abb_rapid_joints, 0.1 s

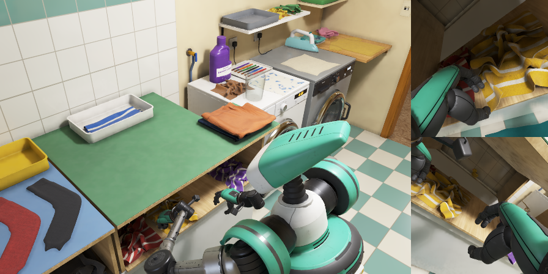R joints 93 53 -112 130 -1 -74 104, 510 -113 672, 34 3 -94, 94 0 34, 45, tips 15 17 124, 24 77 125, 6 77 125, -10 40 66, -21 39 59. L joints 76 33 -81 90 26 -68 77, 625 99 604, 1 -1 -100, -99 -17 0, 37, tips 15 -21 124, 24 -73 125, 6 -73 126, -10 -40 66, -21 -39 59. Torso joints 106. Base. Camera -230 716 1791, 59 -58 -55, -70 -72 0
T_ROB_R: MoveAbsJ [93.0,52.6,-111.6,130.0,-0.6,-74.1,104.3], vmax, fine, tool0;
T_ROB_R: g_MoveTo 45.3;
T_ROB_R: Set_thumb [14.7,16.8,124.1];
T_ROB_R: Set_index [23.5,76.8,125.3];
T_ROB_R: Set_middle [6.4,77.3,124.9];
T_ROB_R: Set_ring [-9.9,40.1,66.3];
T_ROB_R: Set_little [-21.0,38.9,59.3];
T_ROB_L: MoveAbsJ [76.0,32.9,-81.2,90.3,25.9,-68.3,77.4], vmax, fine, tool0;
T_ROB_L: g_MoveTo 37.5;
T_ROB_L: Set_thumb [15.3,-20.7,124.4];
T_ROB_L: Set_index [23.7,-73.3,125.4];
T_ROB_L: Set_middle [6.3,-73.1,125.5];
T_ROB_L: Set_ring [-9.8,-40.1,65.9];
T_ROB_L: Set_little [-21.4,-39.2,59.4];
Set_torso [106.1];
Set_base [0.0,0.0,0.0];

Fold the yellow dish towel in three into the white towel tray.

T_ROB_R: MoveAbsJ [93.0,52.6,-111.6,130.1,-0.7,-74.0,104.4], vmax, fine, tool0;
T_ROB_R: Set_thumb [14.8,16.7,124.1];
T_ROB_R: Set_index [23.5,77.2,125.3];
T_ROB_R: Set_ring [-9.9,40.3,66.1];
T_ROB_R: Set_little [-21.6,38.8,59.4];
T_ROB_L: MoveAbsJ [75.1,31.1,-81.2,86.2,25.5,-66.1,76.9], vmax, fine, tool0;
T_ROB_L: Set_thumb [15.4,-20.4,124.4];
T_ROB_L: Set_index [23.7,-73.0,125.8];
T_ROB_L: Set_middle [6.3,-73.3,125.6];
T_ROB_L: Set_little [-21.0,-39.1,58.7];
Set_base [-0.1,0.0,0.0];
